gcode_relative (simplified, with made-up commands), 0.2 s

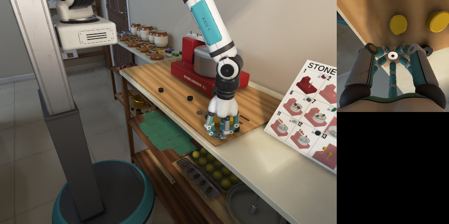R 379 -492 871, 0 1 -100, 20 -98 -1, 33, tips 0 -25 147, 23 -8 147, 15 20 146, -15 20 146, -24 -8 146. Base. Camera -114 -933 1347, 45 72 -53, 85 -52 0

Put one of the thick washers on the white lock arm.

G91 G1 X-0.2 Y0.6 Z-4.9
